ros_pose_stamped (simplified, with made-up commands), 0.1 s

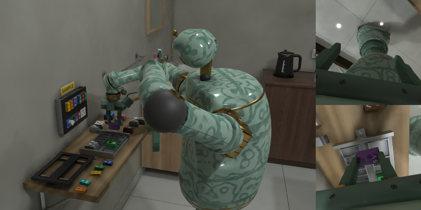R 393 -420 940, 0 0 -100, -91 41 0, 41. L 279 122 1112, 0 0 -100, 0 -100 0, 110. Base. Camera 409 1041 1567, -14 -93 -35, -99 15 2
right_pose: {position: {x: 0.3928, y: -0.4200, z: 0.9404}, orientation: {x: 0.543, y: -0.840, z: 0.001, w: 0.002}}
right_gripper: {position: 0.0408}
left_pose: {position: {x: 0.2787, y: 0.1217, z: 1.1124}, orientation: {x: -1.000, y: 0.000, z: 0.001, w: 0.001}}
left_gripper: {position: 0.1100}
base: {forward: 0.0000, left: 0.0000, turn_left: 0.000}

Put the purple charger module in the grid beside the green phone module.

right_pose: {position: {x: 0.3975, y: -0.3616, z: 0.9400}, orientation: {x: 0.547, y: -0.837, z: -0.001, w: -0.001}}
right_gripper: {position: 0.0298}
left_pose: {position: {x: 0.2784, y: 0.1218, z: 1.1124}, orientation: {x: -1.000, y: 0.000, z: 0.000, w: 0.000}}
base: {forward: -0.0001, left: -0.0001, turn_left: 0.000}
